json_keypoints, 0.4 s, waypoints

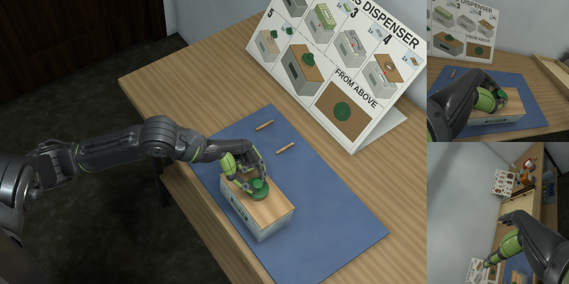R 453 0 1229, 55 83 -4, 78 -53 -33, 96, tips 15 -12 123, 21 106 124, 4 106 125, -13 107 122, -28 104 102. L 448 369 886, 59 -53 -61, -68 -73 -2, 8, tips 18 -31 124, 17 -62 125, 6 -45 63, -10 -43 56, -22 -42 51. Base. Camera 391 -97 1741, -4 55 -83, 100 6 0
{"right": {"points": [386.9, -99.9, 1233.7, 408.1, 30.9, 1248.8, 498.4, -30.7, 1210.0], "thumb": [14.9, -12.1, 123.1], "index": [21.1, 105.7, 124.2], "middle": [3.9, 106.3, 125.3], "ring": [-12.6, 106.7, 121.6], "little": [-28.1, 104.4, 102.2]}, "left": {"points": [377.2, 432.7, 958.8, 438.4, 358.8, 885.4, 457.1, 379.0, 885.9], "thumb": [18.3, -30.9, 124.1], "index": [16.8, -61.7, 125.2], "middle": [6.5, -45.2, 62.7], "ring": [-10.0, -43.2, 55.6], "little": [-22.1, -42.2, 50.5]}, "base": [0.0, 0.0, 0.000]}

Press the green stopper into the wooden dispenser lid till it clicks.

{"right": {"points": [387.0, -99.8, 1233.8, 408.2, 30.9, 1248.8, 498.4, -30.7, 1209.8], "thumb": [14.9, -12.0, 123.1]}, "left": {"points": [378.8, 431.1, 948.4, 440.6, 359.6, 873.7, 454.2, 374.3, 873.7], "thumb": [16.5, -44.3, 120.3], "index": [17.8, -48.7, 121.0], "middle": [6.5, -45.2, 62.6], "ring": [-10.2, -43.5, 55.5], "little": [-21.7, -42.2, 50.5]}, "base": [0.1, -0.1, 0.000]}
